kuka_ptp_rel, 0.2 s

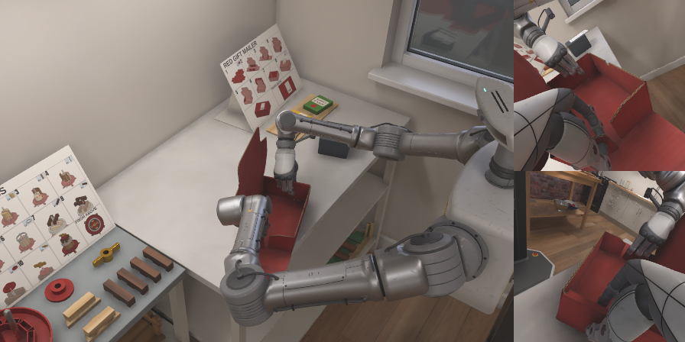R joints 53 25 -31 61 85 -101 -71, 657 -156 44, -19 -7 -98, -33 95 0, 8, tips 15 31 134, 18 59 132, 7 51 67, -11 47 60. L joints 58 45 -69 97 88 -49 -23, 619 84 38, -8 -1 -100, -20 98 1, 0, tips 18 -40 123, 23 -54 123, 7 -50 67, -11 -47 60. Torso joints 764. Base. Camera -30 1006 1257, 45 -62 -64, -81 -59 1

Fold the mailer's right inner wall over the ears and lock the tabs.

R: PTP_REL {A1 0.28, A2 -0.42, A3 -0.25, A4 -1.48, A5 -0.19, A6 0.24, A7 -0.88}
R: GRIP(0.0)
L: PTP_REL {A1 0.04, A2 -0.14, A3 0.03, A4 -0.33, A5 0.20, A6 -0.09, A7 -0.23}
L: GRIP(0.1)
L: SET_thumb({thumb_x -0.5, thumb_y 1.1, thumb_z 0.2})
L: SET_index({index_x -0.7, index_y -1.0, index_z 0.4})
